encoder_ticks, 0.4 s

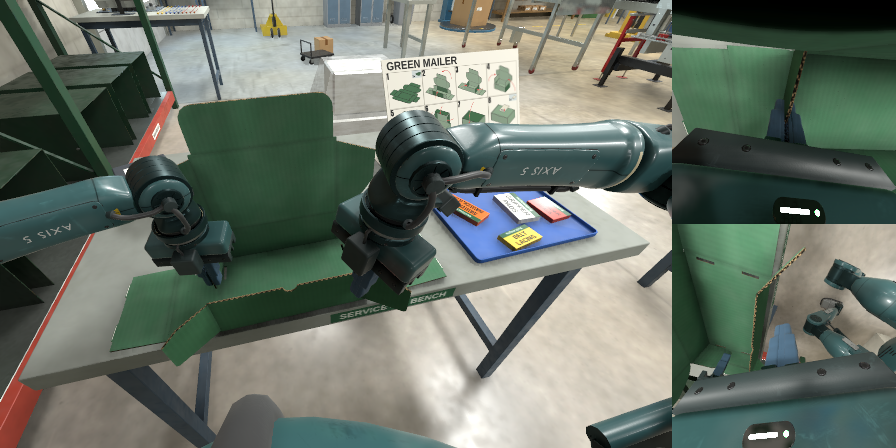R joints 91 47 -84 132 -90 85 -33, 341 -112 916, 11 16 -98, -87 -46 -17, 0. L joints 83 34 -90 100 -101 83 -123, 479 111 833, 11 -3 -99, -16 -99 1, 2. Torso joints 313. Base. Camera 110 -20 1248, 73 -18 -66, -24 -97 0
3080,2579,1097,3550,1021,3019,1673,0,2997,2429,1020,3181,896,2991,654,2,313,0,0,2048

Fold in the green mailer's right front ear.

2974,2735,1091,3578,1002,2900,1232,0,2989,2429,1016,3175,896,2984,643,3,312,0,0,2048
